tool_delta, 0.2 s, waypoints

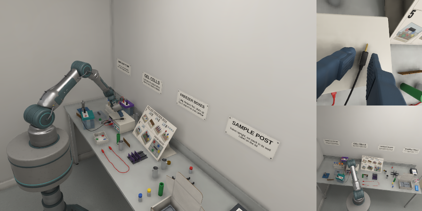R -260 918 1555, 45 89 -2, 30 -17 -94, 25. Base. Camera 1920, 4 45 89, 100 -8 0

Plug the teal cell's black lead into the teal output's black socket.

R493501516501500499500 B500500500
